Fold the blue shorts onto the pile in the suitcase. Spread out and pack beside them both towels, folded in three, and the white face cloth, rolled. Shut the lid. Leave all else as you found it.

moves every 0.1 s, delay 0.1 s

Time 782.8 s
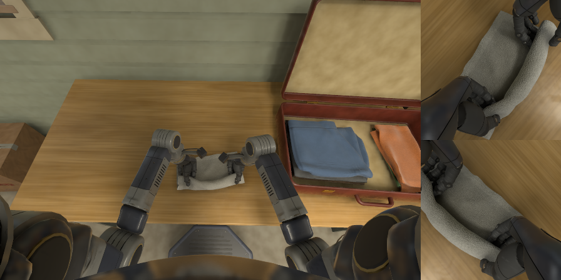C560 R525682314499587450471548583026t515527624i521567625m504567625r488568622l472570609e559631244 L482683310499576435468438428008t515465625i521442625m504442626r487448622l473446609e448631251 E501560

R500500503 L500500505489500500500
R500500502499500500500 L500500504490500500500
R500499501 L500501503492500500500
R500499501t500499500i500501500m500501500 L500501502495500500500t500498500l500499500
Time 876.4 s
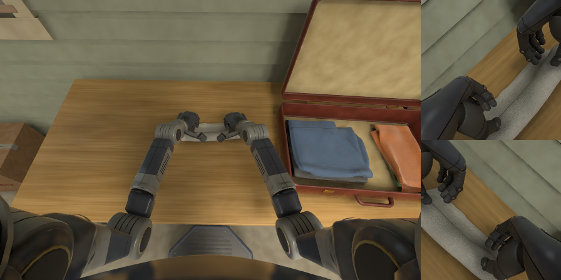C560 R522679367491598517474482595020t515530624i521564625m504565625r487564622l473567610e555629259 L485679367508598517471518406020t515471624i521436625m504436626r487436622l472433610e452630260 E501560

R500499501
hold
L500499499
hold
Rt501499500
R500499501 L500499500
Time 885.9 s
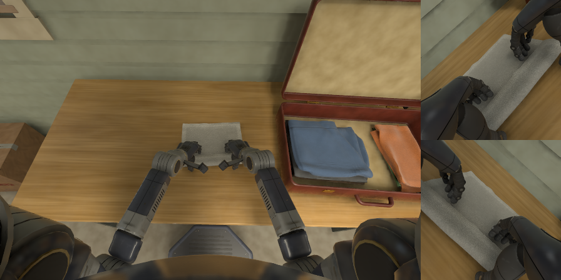C560 R523685335491600499474498597068t515506624i521588625m504588625r487589622l473590609e555630235 L486685333508600499470501405067t515494625i521412626m504411626r487411622l473411609e445630236 E501560

R500500490m501499500 L500499492m500501500
R500500490m501498500 L500499491
R500500489 L500500490
R500500489 L500500490
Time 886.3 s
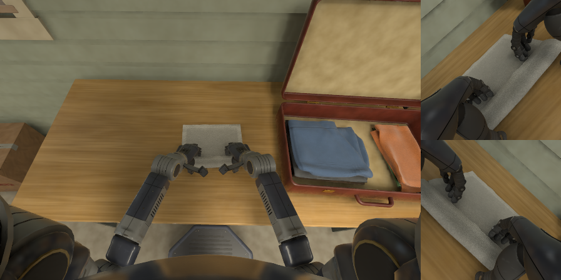C560 R523685332491600500475498597068t515506624i521588625m504589626r487589622l473590609e555630232 L486685330509600499470502405067t515494625i521412626m504412626r487411622l473411609e445629233 E501560

R499500488 L500500489
R499500487 L500500488
R500500486m499499499 L500499488
R500500486 L499499487
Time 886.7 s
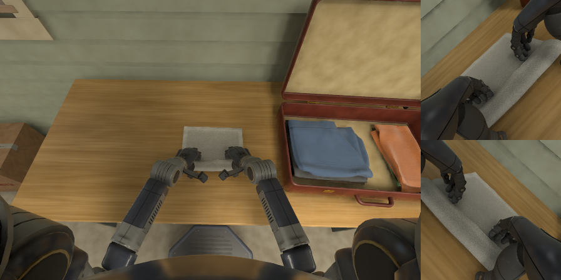C560 R523685327491600500475498597067t515506624i521588625m505588626r487589622l473590609e555629227 L486685325508600499470502405067t515494625i521412626m504412626r487411622l473411609e443628230 E501560

R500500486 L500500487
R500500486m500499500 L500500487
R500500485 L500500487
R500500485 L500500486
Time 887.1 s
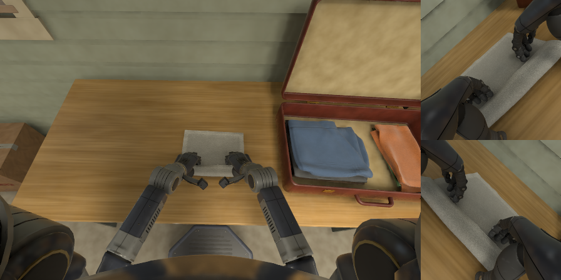C560 R523685321491600499474498597067t515506624i521588625m504587625r487589622l473590609e555627222 L486685320509600499470502405067t515494625i521412626m504412626r487411622l473411609e442627225 E501560

R500500485m500500501 L500499486e492495490
R500500485 L499500486
R500500485 L499500487
R500500486 L500500487
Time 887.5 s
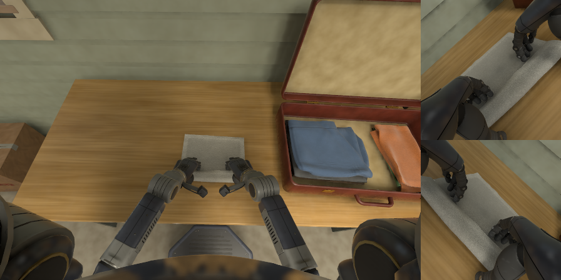C560 R523685315491600499475498597068t515506624i521588625m504588625r487589622l473590609e556625216 L486685314509600499470502405067t515494625i521412626m504412626r487411622l473411609e439625221 E501560

R500500486 L500500487
R499500487 L500500489
R499500488 L500500489
R500501488 L500500490
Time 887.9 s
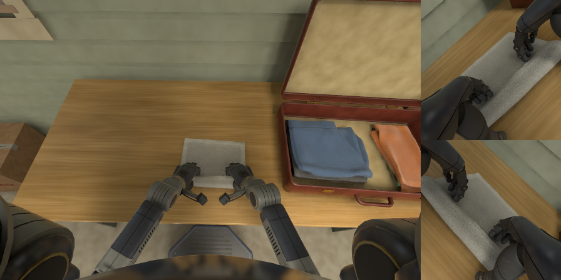C560 R523685309491600500474498597068t515506624i521588625m504588626r487589622l473590609e556622210 L486685309509600499470502405067t515494625i521412626m504412626r487411622l473411609e437622216 E501560

R500501489 L500500490
R500500490 L500500491
R500500491 L500500492
R500501493 L500500493
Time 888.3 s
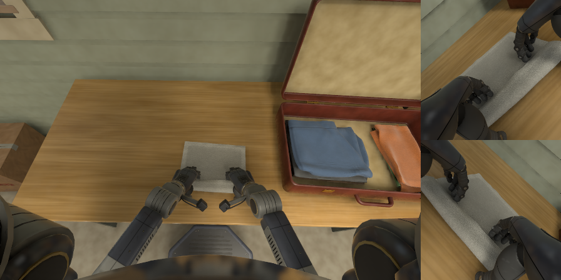C560 R523685305491600500475498597068t515506624i521588625m504588626r487589622l473590609e556620207 L486685305509600499470502405067t515494625i521412626m504412626r487411622l473410609e436621213 E501560

R500501494m501498499 L500500494
R500500496
hold
hold
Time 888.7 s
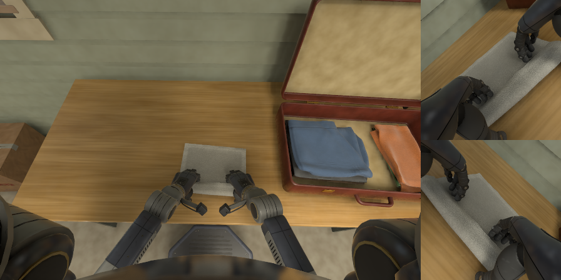C560 R523685302491600499474498597067t515506624i521588625m505587625r487589622l473590609e556619205 L485685303509600499470502405067t515494625i521412626m504412626r487411622l473411609e436620212 E501560

hold
Rm499500501
R500500500m499501501
Lm501500500
R500501500
Rm500501500 Lm501500500
Lm500500499
Rm500502500
Lt500499500i500501500m499501500r500505500l500504500
R500500501 Lt500495500i500503500m500502500l500504500
R500500502 Lt500500499i500501500m500501501l500502500
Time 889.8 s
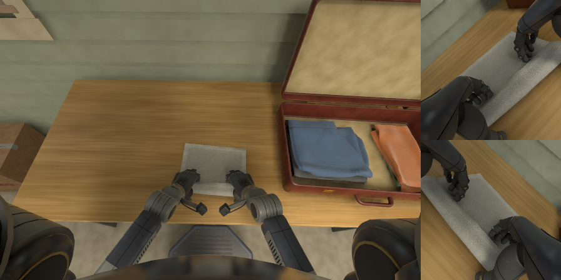C560 R523685302491600499474498597067t515506624i521588625m504587625r487589622l473590609e556619205 L485685303509600499470502405066t515494625i521412626m504412625r487414622l473414610e436620212 E501560

R500501502m500502501 Lt500495500i500503500m500502500r500503500l499500499
R500501502 L500500500t500502500i500500499m500501500r500497500l499494498
R500500502 L500500501i500500499
R500501503t500501500i500499500r500499500l500499500 Lt500502500i500499500m500501500r500498499l499495499
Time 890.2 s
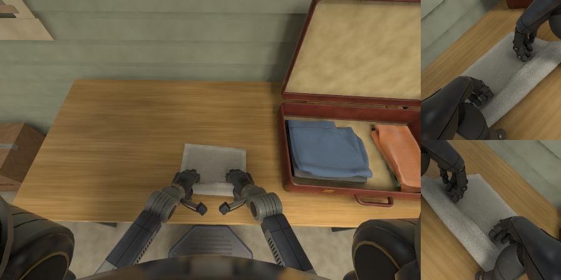C560 R523685304491600500475498597067t515506624i521588625m504587625r487589622l473590609e556619206 L485685303509600499470502405062t515491625i521415625m504413625r487415622l473417611e436620212 E501560

R500501503500500500500 Li500500501l499496499
R501501503 L500500501t500498500i500503501r500506500l499502499
R501501502l499503499 Lt500493500i500506500m500502500l500504499
R500501502t500501500i500499500m499500500 L500500501t500499500i500499500m500501500r500503500l500502499
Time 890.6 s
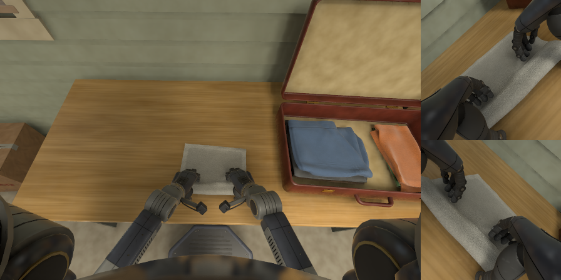C560 R523685305491600500475498597066t515506624i521587625m504587626r487588622l474586610e556620207 L485685304509600499470502405059t515490625i521417626m504415625r487418622l473417610e436620212 E501560

R500501502500500500500 L500500501t500495500i500502500m500503500r500503500l500501499
R500500502501500500500t500503500i500498500m500499500r500493500l499496499 L500500501t500499500m500503500r500499500l500498500
Rt500508500i500495500m500498500 L500500502501500500500t500497500m500501500r500502500l500502500
R500500501501500500500t500501500i500498500m500499500 L500500502t500493499i500505499m500502500r500503500l500503500
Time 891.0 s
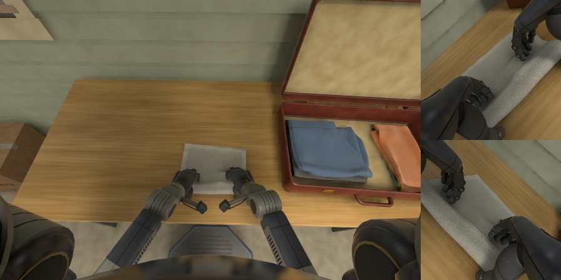C560 R523685306491600501475497597063t515508624i521586625m504586625r487584622l473584610e556620207 L485685304509600499470502405055t515487625i521418626m504417625r487419622l473417609e436621212 E501560

Rt500505500i500496500m500497500r500496500l500498500 L500500502t500499500i500501500m499500500r500503500
R501500501501500500500t500510499i500494500m500495500l500497500 L500499502t500495499i500503500m500503500r500503500l500503500
R501500501502500500500t501515499i500492500m500495500r500497500 L500499502t500501500m500503500r500499500l500499500
Rt501513498i500492499m500494499r500496500l500496500 L500500502t500499500i500503500m500505500r500501500l500501500
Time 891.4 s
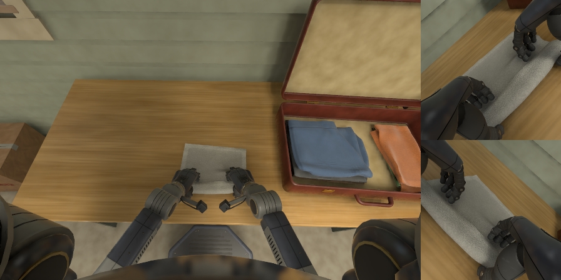C560 R523685306491600503475495597048t515517624i521579625m504582625r487579622l473580609e556620207 L485685305509600500470502405047t515483624i521421625m504419625r487423622l473421609e436621213 E501560

R500499500i500493499m500494499r500494500l500495500 L500500501t500499500i500501500m499500500r500503500l500503500
R500499501t500503500i500495500m500494500r500493500l500494500 L500500501t500492500i500504500m500501500
Rt499499501i500498501l500495500 L500500501t501487498i500507499m500502500r500503500l500503500
R500500501m500497501r500496500l500496500 L500500502t501486498i500508499m500504500r500503500l500502500
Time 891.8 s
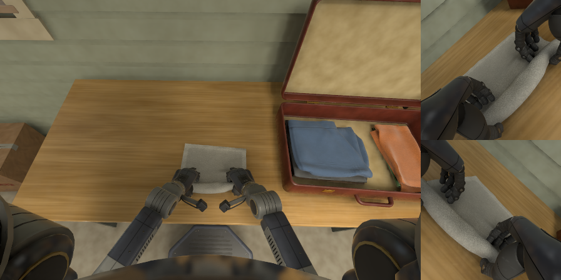C560 R523685307491600503474494597031t516527623i521571625m504575625r487572622l472574609e556620207 L486685306509600500470502405040t515478624i521425625m504421625r487425622l473424609e437621214 E501560

Ri500499500m500497500r500496500l500496500 Lt501489498i500507499m500505500r500504500l500504500
Rt500499500m500498500r500498500 L500500501t500492498i500505499m500505499r500504500l500504500
R500499500t500497500i500501500m500499500r500501500l500501500 L500499501t500496499m500505499r500504500l500505500
Ri500501500m500499500r500503500l500503500 Lt499500500i500502500r500504500l500504500
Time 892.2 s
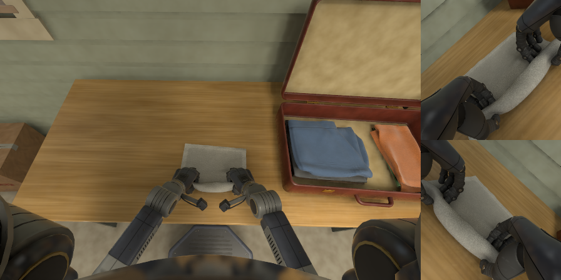C560 R523685307491600503475495597031t515525624i521570625m504573625r487568622l472570609e556620207 L486685307509600500470502405020t516465622i521433624m504427625r487430622l472428609e437622214 E501560

R500500501t500498501r500503500l500504500 L500500501t499503502i500500501l500503500
R500500501501500500500t500501500i500499500r500497500l500497500 L500500501499500500500t499504502m500501501r500502500l500502500
Rt500507499i500496500m500498500 L500499501r500502500l500502500
Rt501513497i500493499m500497499 Lm500501500r500503500l500502500
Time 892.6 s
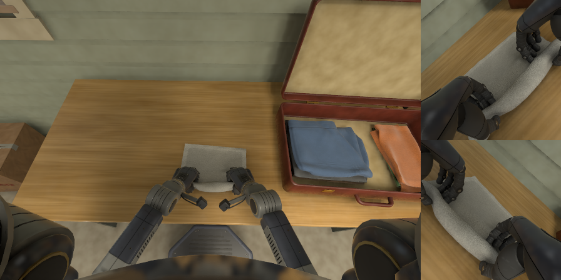C560 R523685308491600504475494596031t515525624i521570625m504571625r487568622l472570609e556621207 L486685307509600499470501405022t516468623i521434625m504429625r487434622l472432609e437622215 E501560

Rt501513497i500493499m500496499r500498500l500498500 L500500500t500502500l500502500
Rt500508498r500498500l500498500 Lm500501500
Rt500502500m500498500r500497500l500497500 Lt500503500r500499500l500499500
Rt499497501i500501500 L500500500t499504501i500498501r500496500l500497500
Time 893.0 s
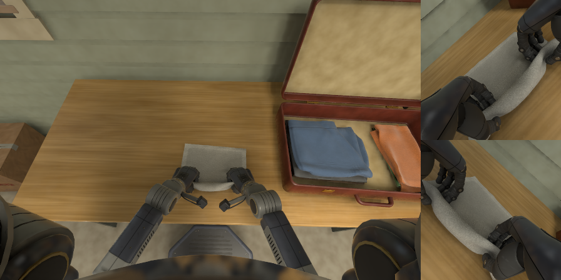C560 R523685308491600504475494596015t516536621i521563624m504568624r487566622l472568609e556621207 L486685307509600499470501405023t516470623i521434625m504430625r487436622l472434609e437622215 E501560

Rt499496502r500498500l500498500 Lt499505501m500501500r500495500l500495500
Rt499496502i500501501r500498500l500498500 Li500498500r500496500
Rt499496502i500501501m500500501 Lt500502500
Rr500498500
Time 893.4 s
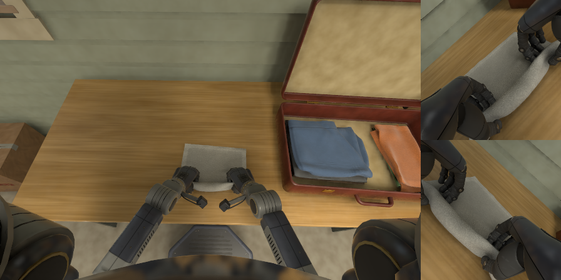C560 R523685308491600504475494596022t515529624i521565625m504567625r487562622l472564609e556621207 L486685307509600499470501405029t515475624i521432625m504430625r487431622l472429609e437622215 E501560

Rt500499500m500499500r500498500l500498500
Ri500499500m500498500r500498500
Lm500501500
hold
Lt500502500i500498500m500499500r500498500l500498500
R500499500499500500500t500498500i500502500m500501500r500502500l500502500
R500499500498500500500t500496500i500504500m500504500r500507500l500507500 L500499500499500500500
R500499500497500500500t500494500i500506500m500505500r500509500l500509500 L500499500498500500500
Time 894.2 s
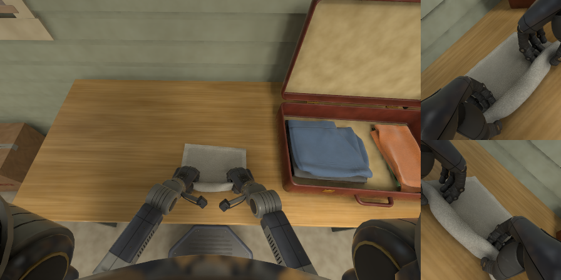C560 R523685308491600503474494597021t515529624i521565625m504566625r487561622l472563609e556621208 L486685307509600499470501405032t515477624i521430625m504430625r487429622l472427609e437622215 E501560

R500499500497500500500r500508500l501508500 L500498501498500500500
R500499501497500500500 L500498501498500500500
R500499501497500500500 L500498501498500500500
R500498501497500500500 L501499501498500500500
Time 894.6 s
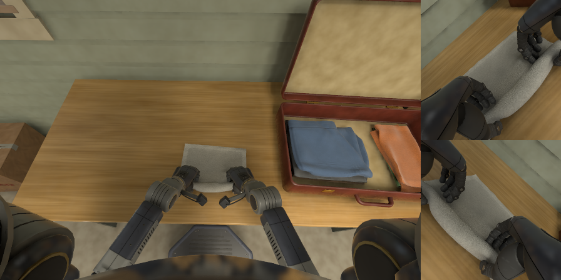C560 R523685308491600499474499597032t515524624i521570625m504570625r487571622l473573609e556622210 L485684308509600496470498405032t515477624i521430625m504430625r487429622l472427609e437623217 E501560

R500498501496500500500 L501499501498500500500
R500499501496500500500 L500498501497500500500
R500499501496500500500 L500498501497500500500
R500498501495500500500 L500498502497500500500
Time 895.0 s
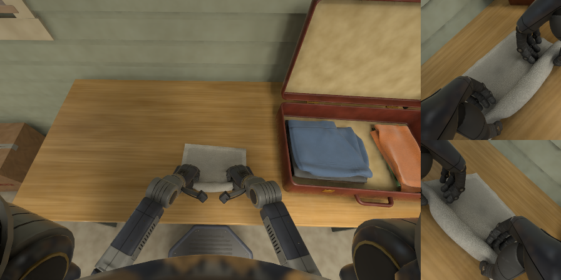C560 R523684308491599493474504597032t515523624i521571625m504571625r487571622l473573609e556623212 L486684308508599492470495405032t515477624i521430625m504430625r487429622l472427609e438624219 E501560

R500498501495500500500 L500498502496500500500
R500498502495500500500 L500499502495500500500
R500499502495500500500 L500499503495500500500
R500499504495500500500 L500499503495500500500
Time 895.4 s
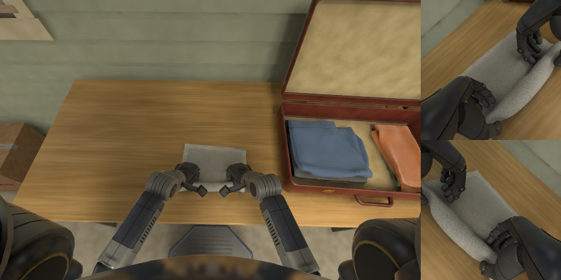C560 R523683309491598485474512596032t515523624i521571625m504571625r487571622l473573609e555625218 L486683309508599485470488405032t515477624i521430625m504430625r487429622l472427609e440626223 E501560

R500499504495500500500 L500498504495500501500
R500498504495500500500 L500498504494499501500
R500498504495500500500 L500498504495499500500
R500499504496500500500 L500499504496500500500
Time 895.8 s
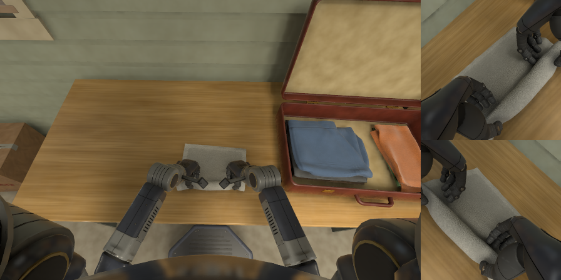C560 R523683310491597478475520595032t515523624i521571625m504571625r487571622l473573609e555627223 L486683311508597477471480406032t515477624i521430625m504430625r487429622l472427609e442628228 E501560

R500499504497500500500 L500499504
R500499504498500500500 L500498504498500500500
R500498504499500500500 L500499503
R500499504499500500500 L501499504499500500500
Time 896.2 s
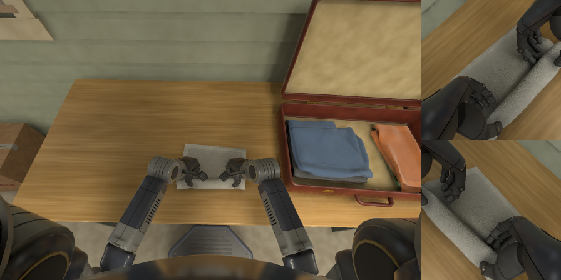C560 R523683312491596474475523594032t515523624i521571625m504571625r487571622l473573609e555628227 L486682312508596473471477407032t515477624i521430625m504430625r487429622l472427609e443629231 E501560

R500499505499500500500 L500499505
R500499504 L500499505
R500499504501500500500 L500499504501500500500
R500499504503500500500 L500498504502500500500
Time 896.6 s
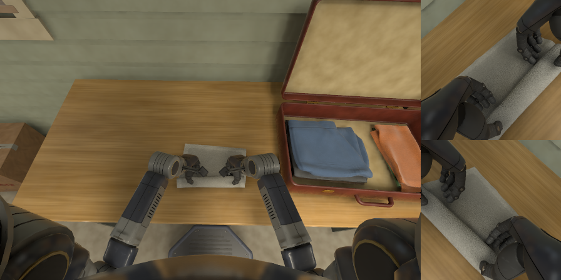C560 R523682314491596472475525593032t515523624i521571625m504571625r487571622l473573609e555629229 L486682315508596472471475407032t515477624i521430625m504430625r487429622l472427609e444629233 E501560

R500498504503500500500 L500498504503500500500
R500498504503500500500 L500499504504500500500
R500499504503500500500 L500499504503500500500
R500500504503500500500 L500499504503500500500
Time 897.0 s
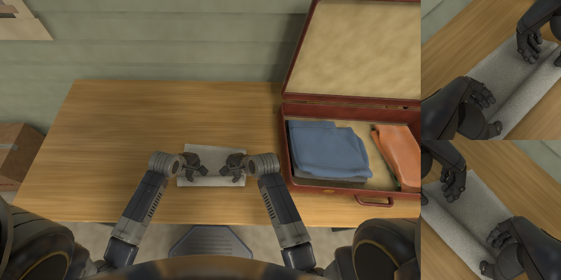C560 R523682317491597476475521594032t515523624i521571625m504571625r487571622l473573609e555629230 L486682317508597476471479407032t515477624i521430625m504430625r487429622l472427609e444629233 E501560

R500499504503500500500 L500499504503500500500
R500499504503500500500 L500500503502500499500
R500499503 L500499503502500499500
R500500503502500500500 L500499503502500500500
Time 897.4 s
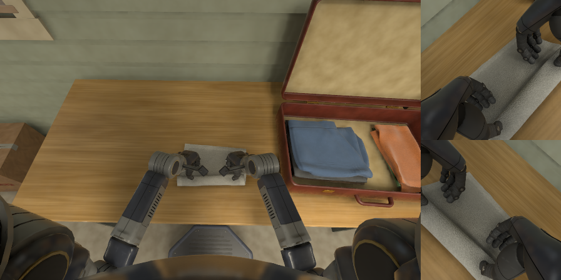C560 R523682319491598480475517595032t515523624i521571625m504571625r487571622l473573609e555629230 L486682319508598480471483406032t515477624i521430625m504430625r487429622l472427609e444629233 E501560

R500499503502500500500 L500499503502500500500
R501499503502500500500 L500499503502500500500
R500499503502500500500 L500499503502500500500
R500500502502500500500 L500500502502500500500
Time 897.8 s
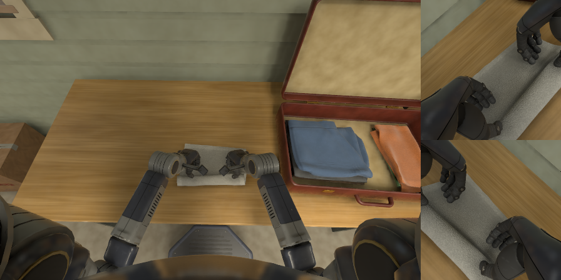C560 R523682321491598483474515596032t515523624i521571625m504571625r487571622l473573609e555629230 L486682321508598482471486405032t515477624i521430625m504430625r487429622l472427609e444629233 E501560

R500500502 L500500502
R500499501501500500500 L500500502501500500500
R500499502502500500500 L500499502502500500500
L500499501
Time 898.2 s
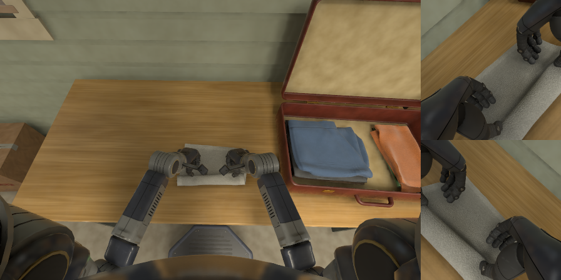C560 R523682322491598485474513596032t515523624i521571625m504571625r487571622l473573609e555629230 L486682322508598484471487405032t515477624i521430625m504430625r487429622l472427609e444629234 E501560

R500500501 L500499500501500500500
hold
hold
hold
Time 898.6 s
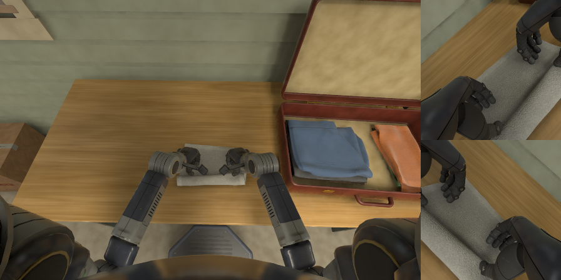C560 R523682323491599486474511596032t515523624i521571625m504571625r487571622l473573609e555629231 L486681323508599486471489405032t515477624i521430625m504430625r487429622l472427609e444629234 E501560

hold
hold
R500499498
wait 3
R500496499t500501500i500499500r500494500l500495500 L500496500t500499500i500501500r500501500
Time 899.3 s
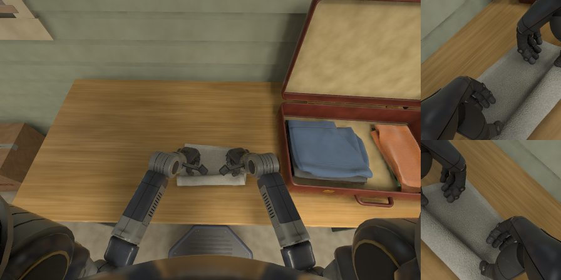C560 R523682323491599486474511596032t515523624i521571625m504571625r487571622l473573609e555629230 L486681323508599486471489405032t515477624i521430625m504430625r487429622l472427609e444629234 E501560

R500493499t500506500i500497500m500498500 L500493500i500499500r500502500l500501500
R500491499t500500501i500501500m499500500 L500491499t500495500i500501500m500501500
R500489499t500504500i500498500m500498500r500498500l500497500 L500489498t500498500i500502500m500502500r500502500l500502500
R500489498t500502500i500497500m500497500l500499500 L500489498t500497500i500502500m500501500
